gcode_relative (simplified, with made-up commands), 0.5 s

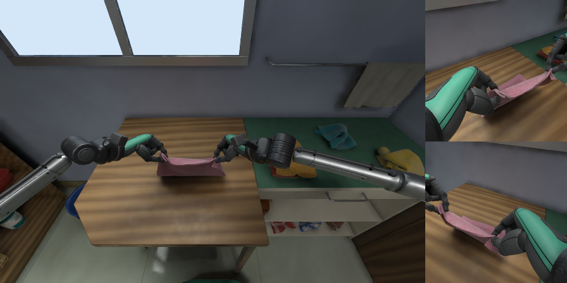R 459 -15 947, -2 55 -83, 98 18 9, 0, tips 13 45 122, 17 57 126, 6 45 63, -10 43 56, -22 42 51. L 461 161 947, -2 -54 -84, -98 17 -8, 0, tips 12 -44 121, 17 -59 124, 7 -45 63, -10 -43 56, -22 -41 51. Base. Head 0 41. Camera 109 0 1374, 71 0 -70, 0 -100 0

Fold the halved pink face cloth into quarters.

T1 G91 G1 X-30.5 Y-0.4 Z-24.3
T2 G91 G1 X-30.8 Y-0.1 Z-25.0
